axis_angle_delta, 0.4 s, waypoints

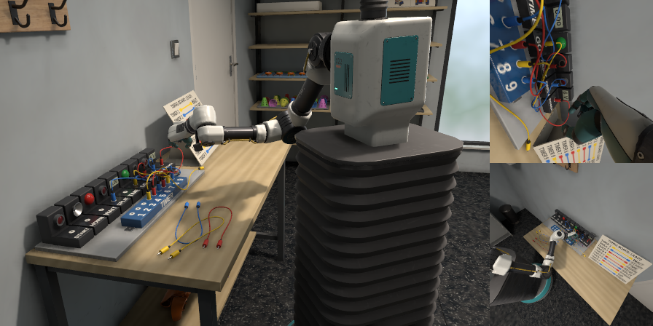R 421 -568 871, -20 -71 -68, 95 -30 4, 14, tips 15 26 125, 15 67 125, 6 44 75, -10 40 66, -22 39 60. Base. Camera 607 864 1307, -27 -90 -34, -95 30 -3

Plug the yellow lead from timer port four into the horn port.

position: -0.1 0.1 0.1; rotation: -0.91 -0.32 -0.27 0.1; gripper: 1.4; thumb: 0.0 0.0 0.0; index: -0.1 0.0 0.0; middle: 0.0 0.0 0.0; ring: 0.0 0.0 0.0; little: 0.1 0.0 0.0
base: 0.4 -0.2 -1.7
